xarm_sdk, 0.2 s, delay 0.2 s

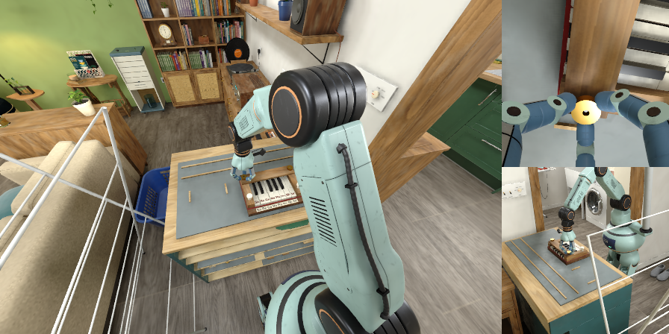R 504 106 92, 0 0 -100, -94 34 0, 22, tips 0 -18 146, 17 9 147, -17 10 146. Base. Head -14 49. Camera 44 191 687, 64 -16 -75, -25 -97 0
arm.set_servo_cartesian([504.4, 106.2, 91.6, -179.9, -0.2, -109.9])
arm.set_gripper_position(130)
arm.move_thumb(0.0, -18.3, 146.1)
arm.move_index(16.8, 9.1, 146.6)
arm.move_middle(-16.7, 9.8, 146.5)
base.move(0.0, 0.0, 0.0)
head.move(-14.3, 48.8)

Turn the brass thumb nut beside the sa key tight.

arm.set_servo_cartesian([504.2, 106.0, 91.8, -179.9, -0.2, -157.1])
arm.set_gripper_position(43)
arm.move_thumb(0.0, -6.1, 140.2)
arm.move_index(-1.4, -0.3, 136.5)
arm.move_middle(-0.6, -0.3, 137.4)
base.move(0.1, 0.0, 0.0)
